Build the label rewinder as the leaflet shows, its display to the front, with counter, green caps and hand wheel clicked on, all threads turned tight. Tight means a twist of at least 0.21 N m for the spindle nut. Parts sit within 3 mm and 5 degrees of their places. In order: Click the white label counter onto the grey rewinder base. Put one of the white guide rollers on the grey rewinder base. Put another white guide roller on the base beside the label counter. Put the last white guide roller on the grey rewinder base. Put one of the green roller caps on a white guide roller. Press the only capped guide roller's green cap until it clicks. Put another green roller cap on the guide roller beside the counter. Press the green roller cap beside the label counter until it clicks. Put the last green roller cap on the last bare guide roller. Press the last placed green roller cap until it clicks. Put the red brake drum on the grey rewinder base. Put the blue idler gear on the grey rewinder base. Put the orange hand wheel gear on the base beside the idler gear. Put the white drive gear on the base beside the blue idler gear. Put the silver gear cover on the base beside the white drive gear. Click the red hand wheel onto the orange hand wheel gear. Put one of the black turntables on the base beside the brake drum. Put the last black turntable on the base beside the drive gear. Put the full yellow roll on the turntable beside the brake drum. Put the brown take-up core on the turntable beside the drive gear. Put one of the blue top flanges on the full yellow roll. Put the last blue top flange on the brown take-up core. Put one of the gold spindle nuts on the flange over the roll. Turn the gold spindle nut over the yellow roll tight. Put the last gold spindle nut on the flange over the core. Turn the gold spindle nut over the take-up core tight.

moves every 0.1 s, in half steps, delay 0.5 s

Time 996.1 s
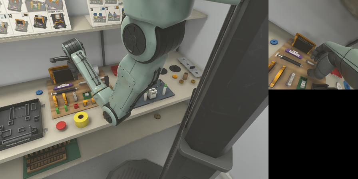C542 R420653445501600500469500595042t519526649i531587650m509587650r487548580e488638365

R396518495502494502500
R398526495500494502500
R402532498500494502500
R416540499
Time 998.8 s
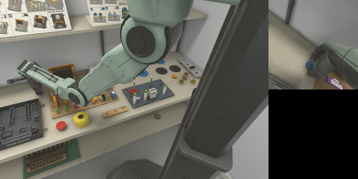C542 R362684441500600500458500591042t520526649i531587650m508586650r487548580e453620374

Rt500499500i500499500m500499500
Rt500502501i500497501m500497501
Rt500503501
Rt500503500i500496500m500495500
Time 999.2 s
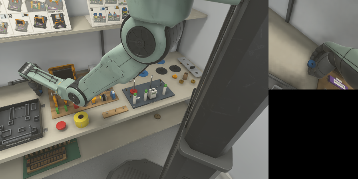C542 R361685441500600500458500591034t520531648i531584650m508584649r487548579e453619374

Rt500499500i500494500m500495500
Rt500504499i500498499m500498499
Rt501513497i499496498m500497498r500500497
Rt502521495i499494498m500495497r500500496
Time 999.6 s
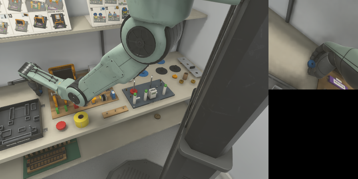C542 R361685441500600500458500591031t520531649i531582650m508581650r487548580e453619374

Rt502520495i499491498m500492497
Rr500500497
Rt501517495i499489497r500500497
Rr500500497
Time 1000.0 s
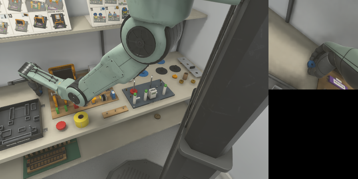C542 R361685441500600500458500591028t520532649i531579650m508579650r487548579e453619374

Rr500501497
R500496500r500501497
R504474500
R510448501r500501497
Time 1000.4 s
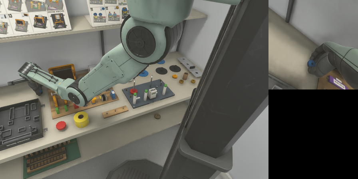C542 R361685441500600500458500591026t520534648i531580650m508579649r487548574e453619374

R530436502
R550434502498500500500
R568438504t502518495r499502499
R582448503
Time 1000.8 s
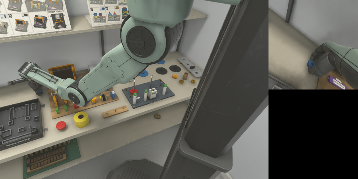C542 R361684441500600500458500591026t520534648i531579650m508579649r487549571e453619374

R596460504
R604468505
R608472507
R610476507
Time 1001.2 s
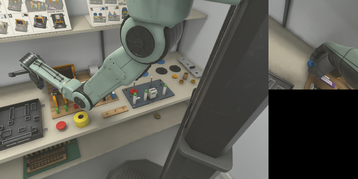C542 R369670441499600500458500591026t520534648i531579650m508579649r487550568e458624372

R610480507
R610482509
R609482511
R609482515
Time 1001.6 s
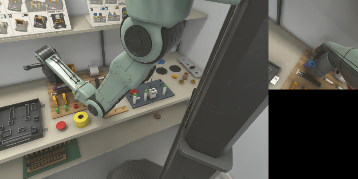C542 R393660442499600500458500591026t520534648i531579650m508579649r486552568e475633368

R609482517
R609484517
R609486519
R609486521
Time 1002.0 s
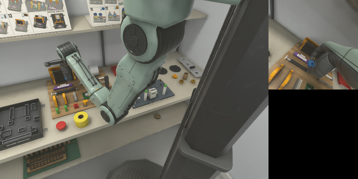C542 R417656444499600500458500591026t520534648i531579650m508579649r486552568e488639365

R608486523
R608486523
R606488523
R606488523
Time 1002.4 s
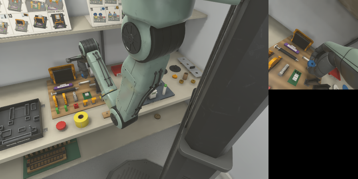C542 R441652448499600500458500591026t520534648i531579650m508579649r486552568e498641362

R606486523
R609486521
R609488519
R607488517
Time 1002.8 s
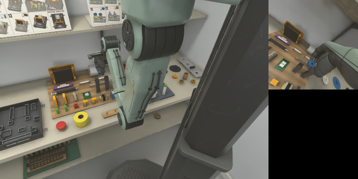C542 R465649453499600500458500591026t520534648i531579650m508579649r486552568e504642361

R607486515
R607486513
R609488511
R610488509
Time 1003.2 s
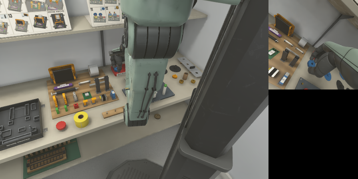C542 R489646457499600500458500591026t520534648i531579650m508579649r486552568e510641364

R608492507
R608500507
R602520505
R592546504
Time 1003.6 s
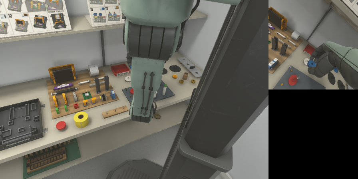C542 R510643460499600500458500591026t520534648i531579650m508579649r486552568e515640368

R574572502
R550592502
R528598502t503518495i498490497
R510596501
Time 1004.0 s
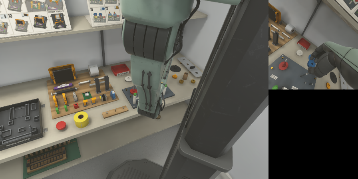C542 R534643461499600500458500591026t520534648i531579650m508579649r486552568e524638374

R502582500
R498566498
R498544498
R498526500
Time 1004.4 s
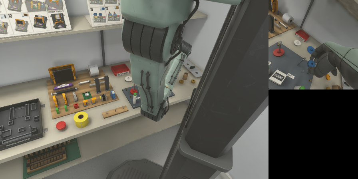C542 R549659462499600499458500591026t520534648i531579650m508579649r486552568e528638371

R498512500
R498506500
hold
hold
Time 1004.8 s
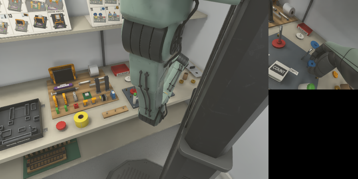C542 R550677462499600499458501591026t521534648i531579650m508578649r486552568e525640365

R500498500
hold
hold
R502498496
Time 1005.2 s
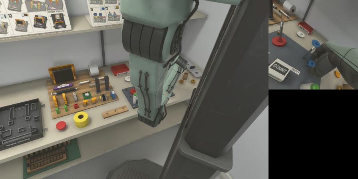C542 R550679462500600499458500591026t521534648i531579650m508578649r486552568e525640365

R502498494
R502500494
R502504498
R500508500
R500510500
R500510500
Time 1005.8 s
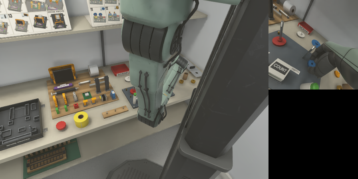C542 R550678461500600500458500591026t521534648i531579650m508578649r486552568e525640364

R500508500
R500510500
R500510500t501518495
hold
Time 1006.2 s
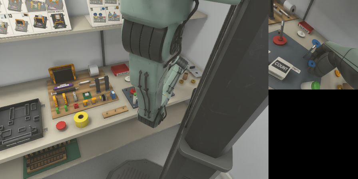C542 R550680461500600499458500591026t521534648i531579650m508578649r486552568e524640364

hold
R500500498
hold
R500500500t500514496i499492498m500495498
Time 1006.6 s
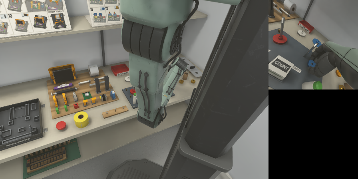C542 R550682461500600500458500591026t521534648i531579650m508578649r486552568e524641364

Rt500505499i500497500m500498500
Rt500499500i500501500m500501500
hold
Rt500499500i500501500
Ri500501500m500501500
Rt500497500i500503500m500503500
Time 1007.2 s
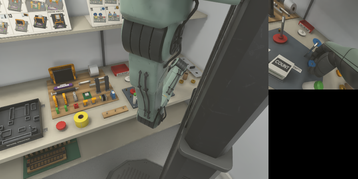C542 R550682461500600500458500591026t520534648i531579650m508579649r486552568e524641363

Rt500493500i500506500m500507500r500498503
Rr501497507
Rt500496500i500502500m500503500r501497508
Rr500499507
Rt499500500r500500505
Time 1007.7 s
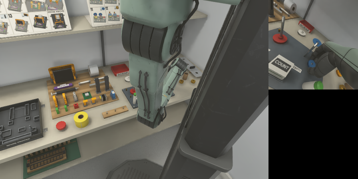C542 R550682461500600500458500591031t520532649i531582650m508581650r486552568e524641364

Rr500500503
hold
hold
R498476500
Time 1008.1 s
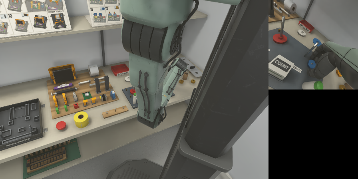C542 R550682461500600500458500591043t520525649i531587650m508587650r487549575e524641363

R496448500500498500500
R490422501500496500500
R480408504500494500500
R461408509500492500500
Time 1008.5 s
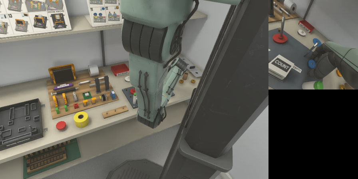C542 R550682461500600500458500591042t519525649i531587650m508587650r487549579e524641363

R441418511498492502500
R423436514498492502500
R408452516500492502500
R403466512500494500500
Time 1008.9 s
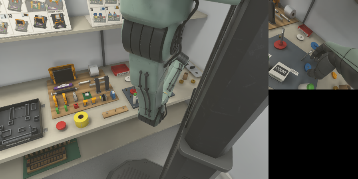C542 R548667461500600500456500590042t519525649i531587650m508587650r487549579e526640367

R399474506500494500500
R398480495500492502500
R397486483500492502500
R400492472500492502500
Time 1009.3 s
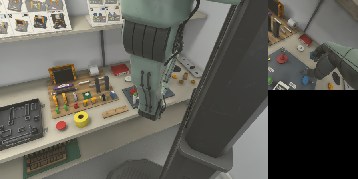C542 R532652464500600500450500587042t519525649i531586650m508587650r487549579e523638372

R403498462500492502500
R405498458502492502500
R405498458500492502500
R403498460500494502500
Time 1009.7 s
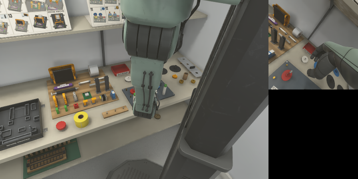C542 R509647464500600499446501584042t519525649i531586650m508587650r487549579e517639372

R405498460500494502500
R415498463500492502500
R424496468
R440496475500496500500
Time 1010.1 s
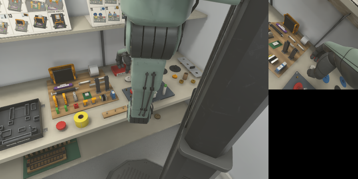C542 R488647455500600500441500581042t519525649i531586650m508587650r487549579e511641365

R455498482500496500500
R473500488
R485500493
hold
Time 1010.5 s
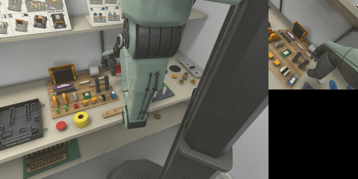C542 R468646447500600500438500578042t519525649i531586650m508587650r487549579e506642361

hold
hold
B498500497
B492500490
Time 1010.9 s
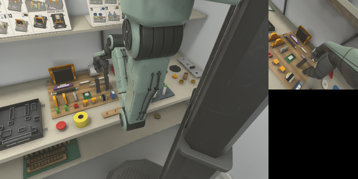C542 R461646444500600500436500577042t519525649i531586650m508587650r487549579e505642360

B484500480
B476501471
R506496498500500502500 B469501462
R504498500 B462502455
B457502448
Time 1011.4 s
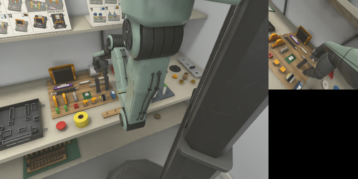C542 R462646444500600500437500578042t519525649i531586650m508587650r487549579e507642360

B453502443
B450503440
B449503437
B449503438
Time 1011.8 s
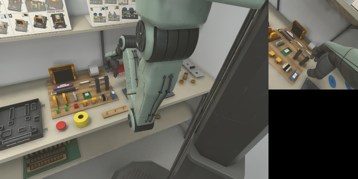C542 R484646445500600500445500583042t519525649i531586650m508587650r487549579e521642356

R500500500 B450503440
R500500500 B452503443
B456502448
B462502454
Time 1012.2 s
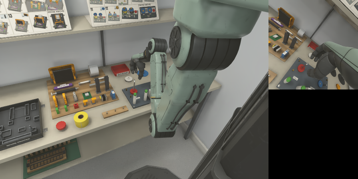C542 R518646442500600500458500591042t519525649i531586650m508587650r487549579e539642349

R496500500 B468502461
B475501470
B482501481
B491501489
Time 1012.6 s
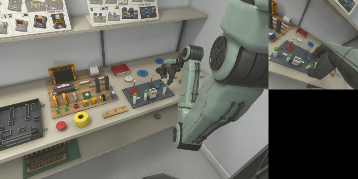C542 R563646429499600500478500598042t519525649i531586650m508587650r487549579e565642333

R496502502 B500501494
B509501488
B518500476
B527500463
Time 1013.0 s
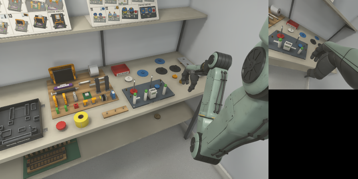C542 R584646418499600500489500599042t519525649i531586650m508587650r487549579e575642324

R502500503 B535499453
B540498444
R501502502 B545498439
B548497438
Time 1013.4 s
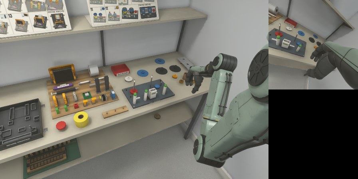C542 R587646419499600500492500600042t519525649i531586650m508587650r487549579e575642327

B548497436
B547497438
B544497444
B540498450
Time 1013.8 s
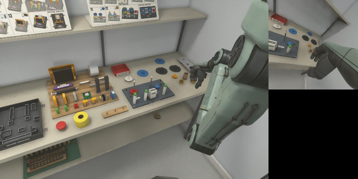C542 R596646430500600500504500600042t519525649i531586650m508587650r487549579e573642338

B533498459
B525498467
R500498497 B516499479
R499498497
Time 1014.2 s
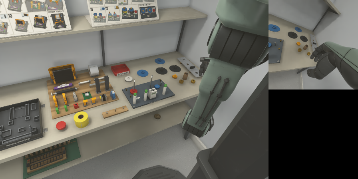C542 R613646443500600500522500598042t519525649i531586650m508587650r487549579e573642357

R497498498
hold
hold
hold
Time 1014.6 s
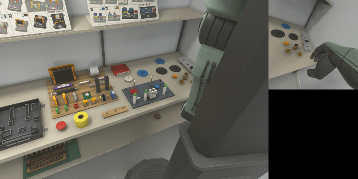C542 R627646451499600500536500593042t519525649i531586650m508587650r487549579e576642372

R487510520500498500500
R470520537500496500500
R453530555500494500500
R441538569500492500500
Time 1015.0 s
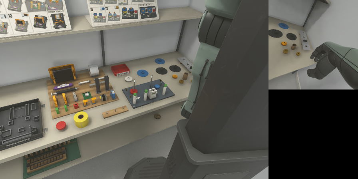C542 R627646451500600500536500593042t519525649i531586650m508587650r487549579e575642372

R437540575500490500500
R437540575501490498500
R438540574503490499500
R436540573502490501500
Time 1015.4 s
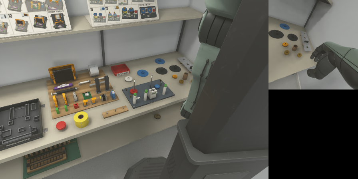C542 R624648455499600500535500594042t519525649i531586650m508587650r487549579e574642372

R436538573502490501500
R434538572502490501500
R441536566503492499500
R449532557503494499500
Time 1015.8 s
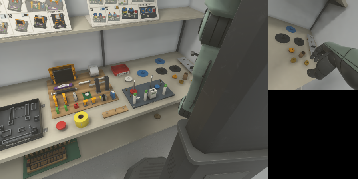C542 R611657471500600499528501596042t519525649i531586650m508587650r487549579e572642375

R464530539502494501500
R480530523
R492524509
R498514503
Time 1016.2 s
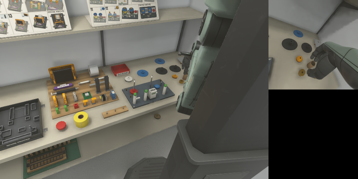C542 R597666487500600499521501598042t519525649i531586650m508587650r487549579e570641382

R500508500
R500502500
hold
hold
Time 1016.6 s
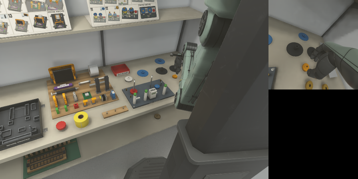C542 R588673496500600499517501599042t519525649i531586650m508587650r487549579e569640386

hold
R499510497501498498500
R501520496
R499528497
